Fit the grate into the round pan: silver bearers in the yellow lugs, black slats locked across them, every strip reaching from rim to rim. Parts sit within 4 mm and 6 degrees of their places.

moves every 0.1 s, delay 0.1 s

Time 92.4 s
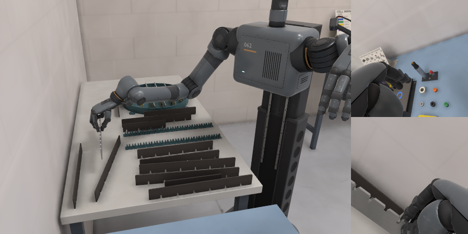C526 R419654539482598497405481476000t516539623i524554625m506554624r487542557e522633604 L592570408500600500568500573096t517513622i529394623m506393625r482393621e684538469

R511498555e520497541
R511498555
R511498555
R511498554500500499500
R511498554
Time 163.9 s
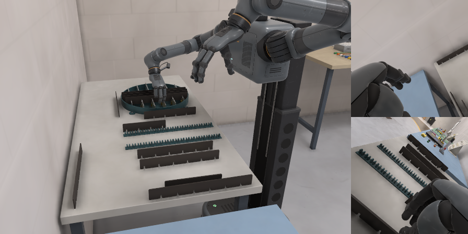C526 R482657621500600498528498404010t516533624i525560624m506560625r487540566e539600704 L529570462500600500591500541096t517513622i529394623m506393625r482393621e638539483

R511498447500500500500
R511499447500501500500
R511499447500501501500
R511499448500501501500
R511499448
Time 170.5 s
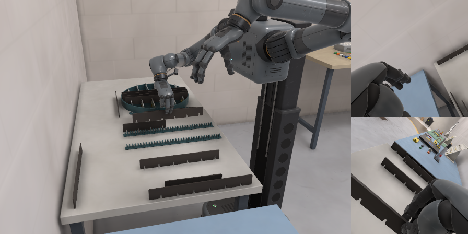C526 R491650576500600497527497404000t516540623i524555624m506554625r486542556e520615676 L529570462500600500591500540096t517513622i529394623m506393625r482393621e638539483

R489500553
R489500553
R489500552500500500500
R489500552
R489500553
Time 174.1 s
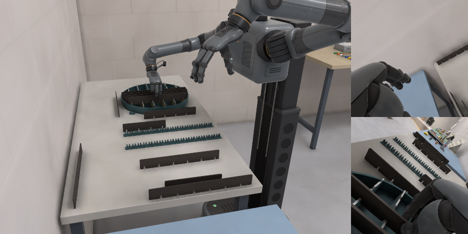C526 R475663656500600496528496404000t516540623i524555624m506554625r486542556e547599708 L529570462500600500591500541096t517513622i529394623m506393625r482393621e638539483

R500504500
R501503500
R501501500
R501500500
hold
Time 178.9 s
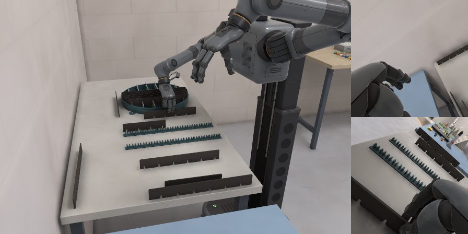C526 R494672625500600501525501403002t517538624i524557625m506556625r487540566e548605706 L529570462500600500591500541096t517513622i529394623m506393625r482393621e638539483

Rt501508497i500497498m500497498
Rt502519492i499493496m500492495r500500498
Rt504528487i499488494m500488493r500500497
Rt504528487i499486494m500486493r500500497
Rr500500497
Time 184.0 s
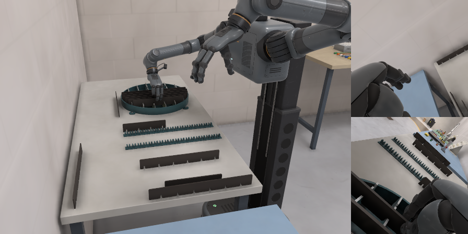C526 R477665649500600495529496405000t517540623i524555625m506554625r487542556e546601707 L529570462500600500591500541096t517513622i529394623m506393625r482393621e638539483

hold
R500499500
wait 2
R500500500t502514495i499492497m500493496
R501500499t500501500i500499500m500499500
Rt500499500i500501500m500501500
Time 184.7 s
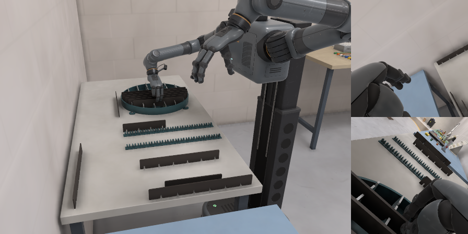C526 R477666649499600495529496405000t517540624i524556625m506554625r487542556e546602707 L529570462500600500591500541096t517513622i529394623m506393625r482393621e638539483

Rt500499500i500502500m500502500
R500501500t500499499i500502499m500502499
Rt500498500i500503500m500503500
Rt500495500i500504500m500505500r500499504
Rt500496500i500502500m500504500r500499505
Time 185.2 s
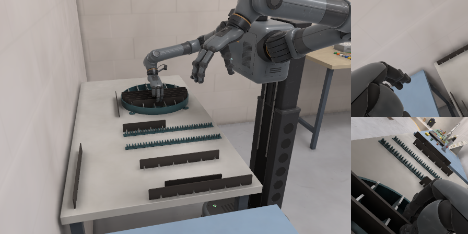C526 R477666649500600496529496405005t517536624i525559625m506558625r487542556e546602707 L529570462500600500591500541096t517513622i529394623m506393625r482393621e638539483

Rr500499505
R500495500r500499506
R500488500r500499505
R500482498
R499477494r500500502
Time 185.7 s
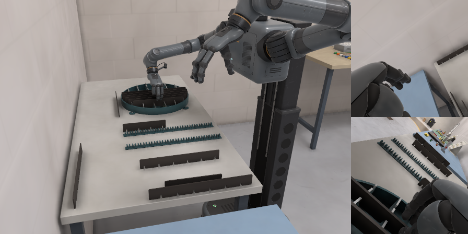C526 R477662649500600495529496405011t517533623i525560624m506561625r487540565e546601707 L529570462500600500591500541096t517513622i529394623m506393625r482393621e638539483

R495480482501501500500
R492490465
R489497454501501500500
R488499450501501500500
R488499449501501500500
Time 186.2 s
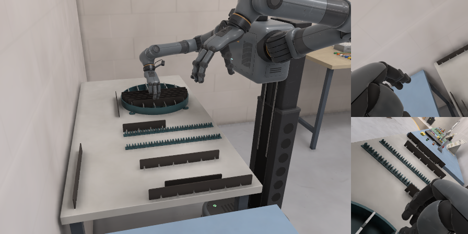C526 R473656632499600497528498404011t517533623i525560624m506561625r487540567e539602703 L529570462500600500591500541096t517513622i529394623m506393625r482393621e638539483

R489499450501501500500
R490499451501501500500
R490500451501502501500
R489500451501502501500
R489499451
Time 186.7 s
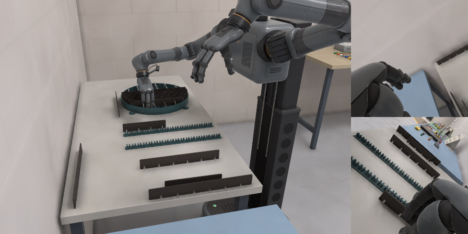C526 R467656608500600500526500403011t517533623i525560624m506561625r487540567e525609688 L529570462500600500591500541096t517513622i529394623m506393625r482393621e638539483

R490503456501501500500
R493509467
R496513480
R498516492
R500513499
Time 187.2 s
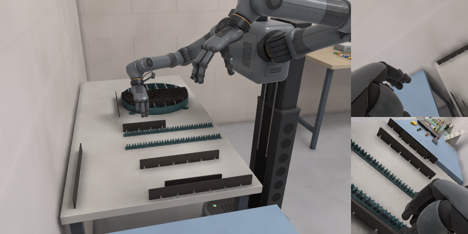C526 R462659587500600502524502403011t517533623i525560624m506561625r487540567e516612672 L529570462500600500591500541096t517513622i529394623m506393625r482393621e638539483

hold
hold
hold
R499505501
R499510502500501501500
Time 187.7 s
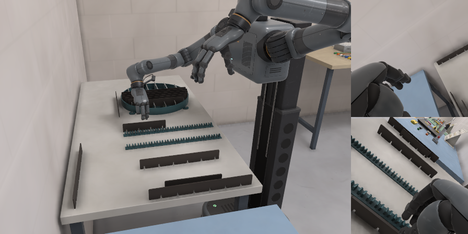C526 R462663587500600501524502403011t517533623i525560624m506561625r487540567e516613671 L529570462500600500591500541096t517513622i529394623m506393625r482393621e638539483

R499512502
R499511501
R500510500
R500509500
R500509501
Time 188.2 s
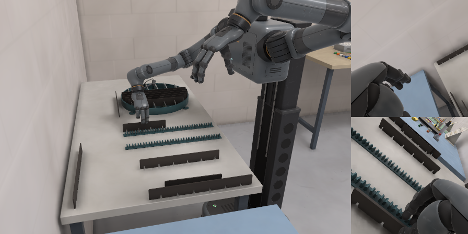C526 R461669588499600502523502403011t517533623i525560624m506561625r487540567e517615670 L529570462500600500591500541096t517513622i529394623m506393625r482393621e638539483

R500508501
hold
hold
hold
Rt500505500i500496500m500495500
hold
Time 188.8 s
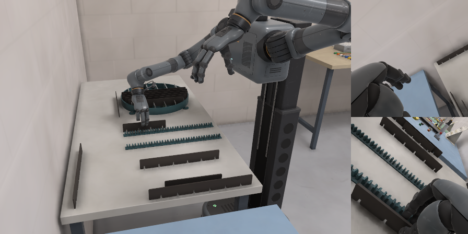C526 R461672588499600502523502403011t517533624i525560624m506561625r487540567e518616670 L529570462500600500591500541096t517513622i529394623m506393625r482393621e638539483

Rt500505500i500495500m500495500
Rt500505500i500495500m500495500
Rt500501500i500497500m500495500
Rt501510496i500496498m500496497r500500499
R500501500t503521491i499492496m500492495r500500497
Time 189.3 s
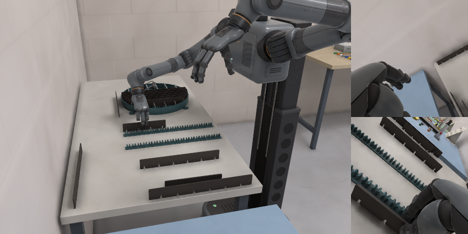C526 R461671588499600502523502403001t516537624i524555625m506554625r487540567e518616670 L529570462500600500591500541096t517513622i529394623m506393625r482393621e638539483

Rt504529486i499488494m500489492
Rt504526488m500488493r500500497
Ri499486494m500487493r500500497
Rr500500497
Rr500500497
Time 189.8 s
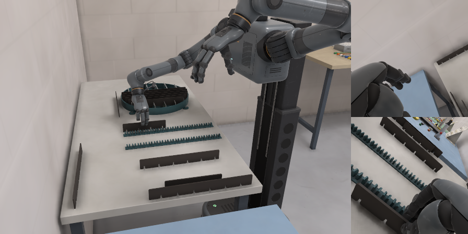C526 R461672588499600502523502403000t516540623i524555624m506555624r487540562e518616670 L529570462500600500591500541096t517513622i529394623m506393625r482393621e638539483

hold
Rr500501497
R500498500
R500495500
R500489501499499500500r500501499
R500482501498498499500
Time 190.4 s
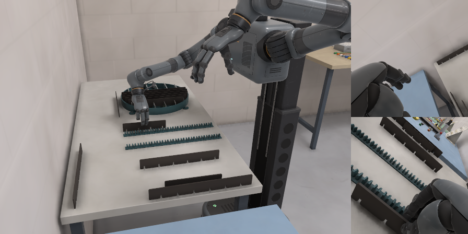C526 R461671588499600502523502403000t516540623i524555624m506554624r487541558e518616670 L529570462500600500591500541096t517513622i529394623m506393625r482393621e638539483

R500476501497498499500
R500472501497499499500
R500474500498499499500
R499477500
R500484500
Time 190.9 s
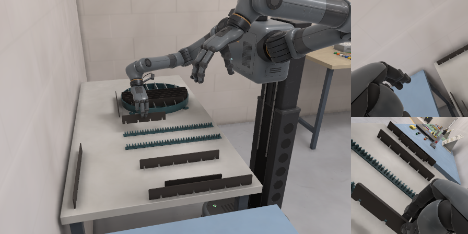C526 R461659588501600497526497403000t516540623i524555624m506554624r487542557e516613672 L529570462500600500591500541096t517513622i529394623m506393625r482393621e638539483

R500492500
hold
hold
R501499500
R501494502
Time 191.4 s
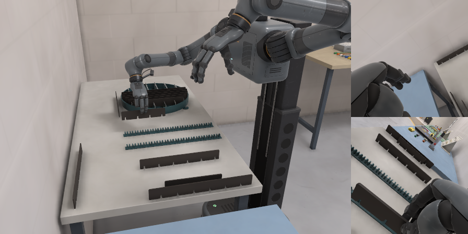C526 R461655588501600497526497404000t516540623i524555624m506554624r487542557e516612673 L529570462500600500591500541096t517513622i529394623m506393625r482393621e638539483

R502486505
R505485516
R510490534e513491530
R514496546
R515498550
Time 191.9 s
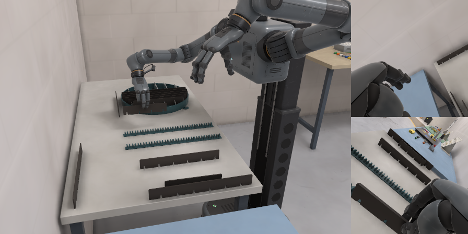C526 R464650596501600497526497404000t516540623i524555624m506554624r487542557e518609680 L529570461500600500591500541096t517513622i529394623m506393625r482393621e638539483

R515499551499499499500
R515499550
R516500550
R516500550
R515502548
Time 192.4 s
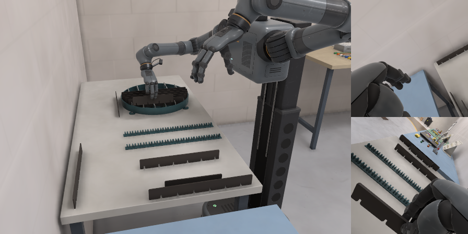C526 R473650623501600496527496404000t516540623i524555624m506554624r487542557e534603699 L529570462500600500591500540096t517513622i529394623m506393625r482393621e638539483

R513505543
R509509531
R504513514
R500512503
R499506500
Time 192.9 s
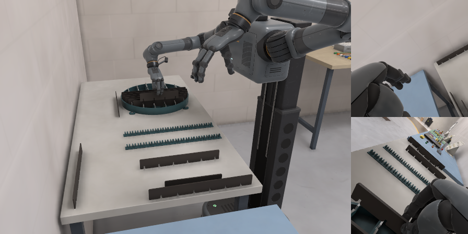C526 R479654642501600496527495404000t516540623i524555624m506554624r487542557e545599708 L529570462500600500591500540096t517513622i529394623m506393625r482393621e638539483

hold
R501499500
hold
R501500500501500500500
R500501500501501500500e499496501
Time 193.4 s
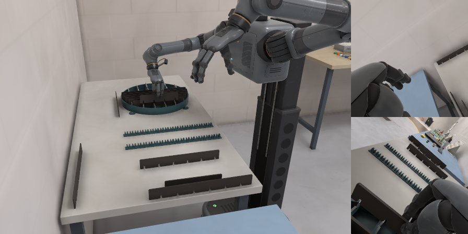C526 R478656642502600496527496404000t516540623i524555624m506554624r487542557e545599707 L529570462500600500591500541096t517513622i529394623m506393625r482393621e638539483

R500502500501501500500
R500503500
R501503500
R501503500
R501504500
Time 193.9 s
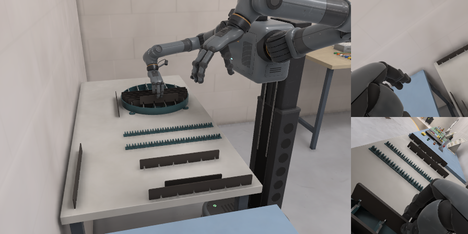C526 R478658642502600498526497404000t516540623i524555624m506554624r487542557e545599707 L529570462500600500591500541096t517513622i529394623m506393625r482393621e638538483

R500504500
R500504500
R500504500
R500505500
R500505500
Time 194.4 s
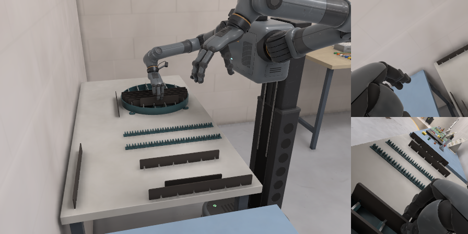C526 R479660642502600498527497404000t516540623i524555624m506554624r487542557e545600707 L529570462500600500591500541096t517513622i529394623m506393625r482393621e638538483

R500504500
R501504500
R501504500
R501505500
R500504500
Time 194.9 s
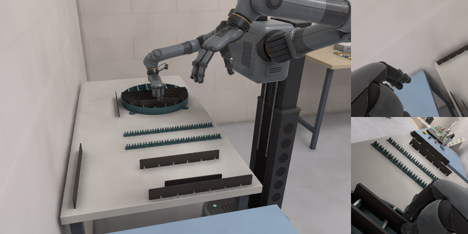C526 R479663642502600497526497404000t516540623i524555624m506554624r487542557e545602706 L529570462500600500591500541096t517513622i529394623m506393625r482393621e638538483

R500504500
R500503501
hold
hold
R501500500t503519492i499489495m500491495r500501499
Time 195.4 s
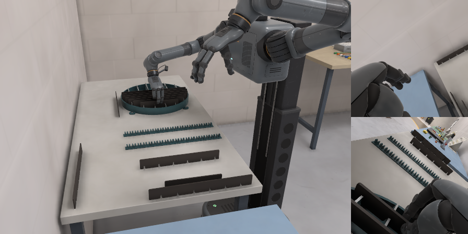C526 R478666642502600497527497404000t516540623i524555624m506554624r487542557e545603705 L529570462500600500591500541096t517513622i529394623m506393625r482393621e638538483

R501500499t501507498i500496499m500497499r500501500
Rt500499500i500501500m500501500r500499500
Rt500499500i500501500m500501500r500499501
Rt500499500i500502500m500502500
Rt500499500i500502500m500502500
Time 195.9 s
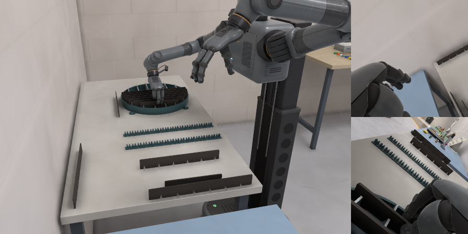C526 R479666642502600498526497404002t516538623i524557625m506556624r487542557e545603705 L529570462500600500591500541096t517513622i529394623m506393625r482393621e638538483

Rt500497500i500503500m500503500
Ri500502500
Rm500502500
R500497500r500499504
R500489500t501499500i500501500m500501500r500499505
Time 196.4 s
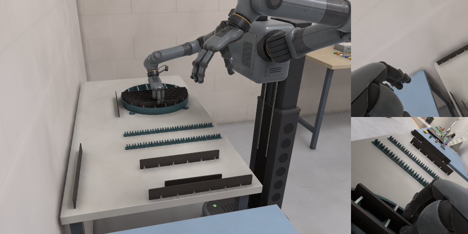C526 R479666642502600498526497404008t516535623i525560625m506559624r487542558e545603705 L529570462500600500591500540096t517513622i529394623m506393625r482393621e638538483

R500483497m500501500r500499506
R502481487r500499505
R505482475t500499500
R508489461r500500502
R510497451501501500500
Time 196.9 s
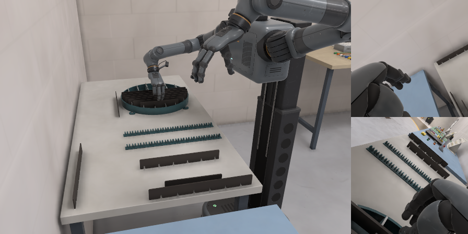C526 R480658636502600498526497404010t517534623i525561625m506560624r487540565e544601706 L529570462500600500591500541096t517513622i529394623m506393625r482393621e638538483

R511499448
R511499448
R512499448
R512499449
R511498448500500501500
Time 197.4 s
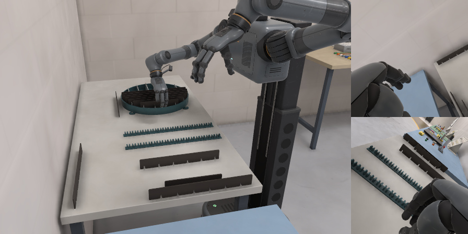C526 R485657608502600499525499403011t517533623i525561625m506560624r487540566e535608696 L529570462500600500591500541096t517513622i529394623m506393625r482393621e638538483

R511499448
R511499448
R511499449
R511499449500500501500
R512499449
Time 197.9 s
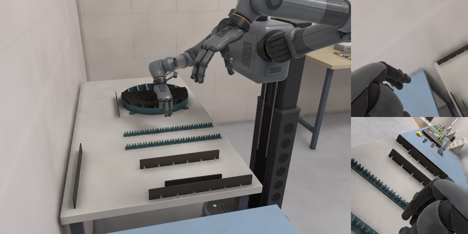C526 R491657579501600500525500403011t517533623i525561625m506560624r487540566e524617679 L529570462500600500591500541096t517513622i529394623m506393625r482393621e638538483

R512499449
R512500448
R511500448
R511499449
R511499449500501501500
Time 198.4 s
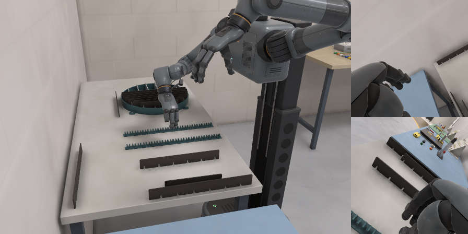C526 R496657553500600501525501403011t517533623i525561625m506560624r487540566e517621656 L529570462500600500591500541096t517513622i529394623m506393625r482393621e638538483

R512499448
R512500449500500500500
R511502451
R510506458e497487463
R507510469e497488474
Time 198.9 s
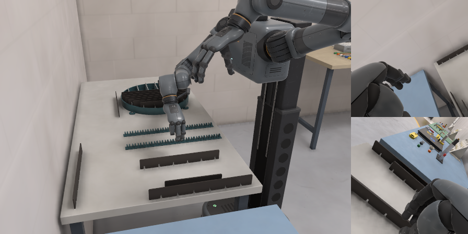C526 R502657525500600502525502403011t517533623i525561625m506560624r487540566e515618629 L529570462500600500591500541096t517513622i529394623m506393625r482393621e638538483

R502514485
R500515497
R499510501
R499503501500500501500
hold
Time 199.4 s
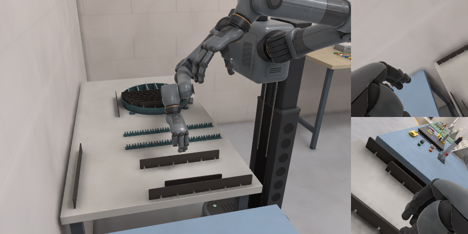C526 R504664513500600501525502403011t517533623i525561625m506560624r487540566e515616622 L529570462500600500591500541096t517513622i529394623m506393625r482393621e638539483

R500499500500500500500
R500501500
R499506501
R498510501
R499511500
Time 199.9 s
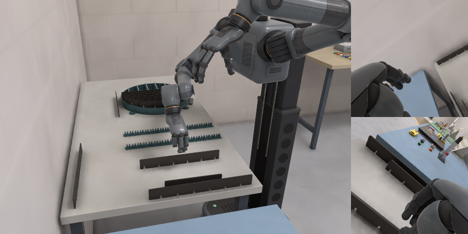C526 R504665514499600502525502403011t517533623i525561625m506560624r487540566e516616622 L529570462500600500591500541096t517513622i529394623m506393625r482393621e638539483

R500511500
R500510500
R500509500
R500508501
R500507501
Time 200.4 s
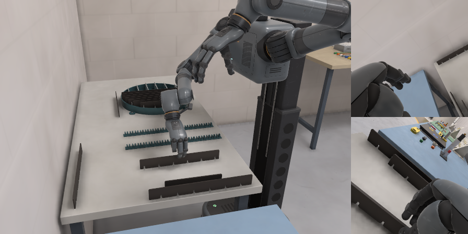C526 R504670514499600502525502403011t517533623i525561625m506560624r487540566e517617621 L529570462500600500591500541096t517513622i529394623m506393625r482393621e638539483

hold
hold
hold
Rt500503500i500496500m500496500
Rt500504500i500495500m500495500
Rt500504500i500495500m500495500
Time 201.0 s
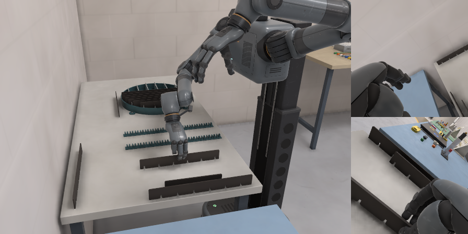C526 R504672514499600502525502403010t517533623i525560625m506560624r487540566e517618621 L529570462500600500591500541096t517513622i529394623m506393625r482393621e638539483

Rt500504500i500495500m500495500
Rt500504500i500495500m500495500
Rt501506498i500497498m500497498
Rt502517493i499492496m500494495r500500498
Rt504527488i499488494m500489493r500500497
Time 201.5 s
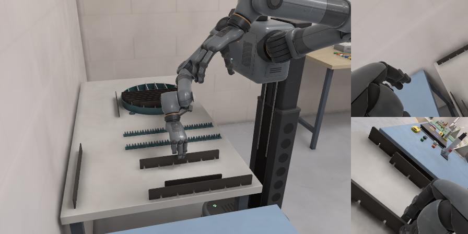C526 R504672514499600502525502403001t517537624i524554625m506554625r487540566e517618621 L529570462500600500591500541096t517513622i529394623m506393625r482393621e638539483

Rt503526488i499487494r500500497
Ri499486494m500487493r500500497
Rr500500497
Rr500500497
Rr500500497
